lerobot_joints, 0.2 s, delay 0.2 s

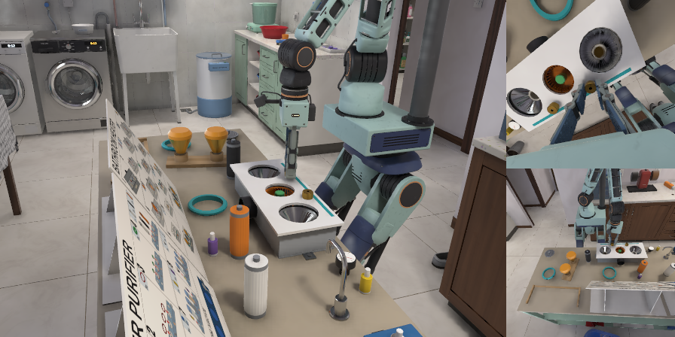R joints -71 23 -43 126 25 40 28, 346 208 919, 0 0 -100, -31 -95 0, 23. Torso joints 353. Base. Camera 753 1117 1361, -29 -86 -41, -95 31 2
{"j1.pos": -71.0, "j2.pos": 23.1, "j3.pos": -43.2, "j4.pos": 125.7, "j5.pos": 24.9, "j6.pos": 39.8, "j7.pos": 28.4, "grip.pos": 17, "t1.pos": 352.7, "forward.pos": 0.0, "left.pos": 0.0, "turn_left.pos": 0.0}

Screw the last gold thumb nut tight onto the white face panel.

{"j1.pos": -81.2, "j2.pos": 28.7, "j3.pos": -56.2, "j4.pos": 125.7, "j5.pos": 35.8, "j6.pos": 43.1, "j7.pos": 73.3, "grip.pos": 8, "t1.pos": 352.8, "forward.pos": 0.0, "left.pos": -0.1, "turn_left.pos": 0.0}
